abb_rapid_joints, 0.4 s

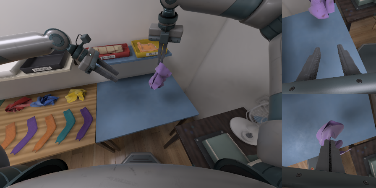R joints 110 28 -90 104 103 -95 89, 577 -102 444, 10 -3 -99, -23 -97 1, 2. L joints 102 59 -97 120 117 -52 -31, 529 140 385, 6 -66 -75, -100 -9 0, 44. Torso joints 796. Base. Head 0 52. Camera 132 1 734, 62 0 -79, 0 -100 0
T_ROB_R: MoveAbsJ [109.9,28.4,-90.0,104.3,103.4,-95.1,89.4], vmax, fine, tool0;
T_ROB_R: g_MoveTo 2.3;
T_ROB_L: MoveAbsJ [101.8,58.6,-97.0,119.9,116.7,-52.3,-30.6], vmax, fine, tool0;
T_ROB_L: g_MoveTo 44.5;
Set_torso [795.9];
Set_base [0.0,0.0,0.0];
Set_head [-0.1,51.7];

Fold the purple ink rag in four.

T_ROB_R: MoveAbsJ [109.8,28.3,-90.1,104.3,103.2,-95.0,89.4], vmax, fine, tool0;
T_ROB_R: g_MoveTo 0.0;
T_ROB_L: MoveAbsJ [101.7,58.6,-97.2,119.9,116.5,-52.1,-30.7], vmax, fine, tool0;
Set_torso [834.3];
Set_base [0.1,0.0,0.0];
Set_head [-0.1,51.6];
